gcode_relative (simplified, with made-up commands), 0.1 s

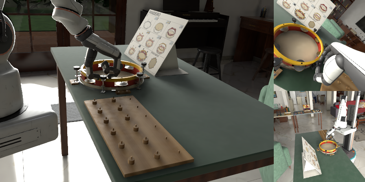R 498 159 56, 0 0 -100, 96 -28 0, 14, tips 24 42 154, 24 92 156, 9 62 105, -14 57 94, -31 56 85. Base. Camera -70 -664 426, 62 69 -38, 76 -65 6

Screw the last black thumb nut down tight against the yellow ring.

G91 G1 X0.0 Y0.0 Z0.0 A0.0 B0.0 C0.0 S7.9
